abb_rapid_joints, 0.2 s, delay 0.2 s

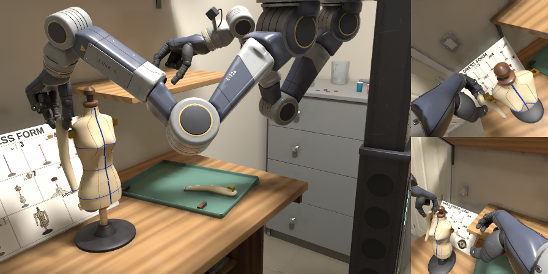R joints -50 42 -12 103 -23 -90 56, 415 205 405, 26 50 -83, 95 2 31, 43, tips 15 17 124, 23 76 125, 6 76 125, -10 40 66, -22 39 60. L joints 66 61 -38 79 57 -91 -20, 511 479 332, -1 -2 -100, -99 13 1, 21, tips 15 -27 124, 24 -64 126, 6 -62 125, -10 -43 56, -22 -42 51. Torso joints 699. Base. Camera -227 1043 560, 51 -81 -30, -85 -52 -3
T_ROB_R: MoveAbsJ [-50.0,41.8,-12.4,103.1,-23.2,-89.7,56.0], vmax, fine, tool0;
T_ROB_R: g_MoveTo 43.4;
T_ROB_R: Set_thumb [14.8,17.5,124.5];
T_ROB_R: Set_index [23.3,76.0,125.2];
T_ROB_R: Set_middle [6.4,75.7,125.4];
T_ROB_R: Set_ring [-10.1,40.3,66.1];
T_ROB_R: Set_little [-21.7,38.7,59.9];
T_ROB_L: MoveAbsJ [66.4,60.5,-38.5,78.6,57.2,-91.4,-20.3], vmax, fine, tool0;
T_ROB_L: g_MoveTo 21.1;
T_ROB_L: Set_thumb [15.4,-27.0,124.4];
T_ROB_L: Set_index [24.0,-64.4,125.5];
T_ROB_L: Set_middle [5.7,-61.9,125.2];
T_ROB_L: Set_ring [-10.1,-42.5,56.0];
T_ROB_L: Set_little [-21.9,-41.6,51.3];
Set_torso [698.9];
Set_base [0.0,0.0,0.0];

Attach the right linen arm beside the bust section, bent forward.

T_ROB_R: Set_thumb [14.9,17.5,124.5];
T_ROB_R: Set_index [23.3,76.0,125.1];
T_ROB_R: Set_ring [-10.2,40.5,65.5];
T_ROB_R: Set_little [-21.5,38.8,60.0];
T_ROB_L: MoveAbsJ [66.8,59.1,-38.9,78.9,56.7,-90.2,-22.0], vmax, fine, tool0;
T_ROB_L: g_MoveTo 6.1;
T_ROB_L: Set_thumb [16.0,-37.3,122.2];
T_ROB_L: Set_index [22.9,-58.2,123.0];
T_ROB_L: Set_middle [5.7,-58.4,123.9];
T_ROB_L: Set_ring [-10.5,-42.0,56.4];
T_ROB_L: Set_little [-21.3,-40.8,52.1];
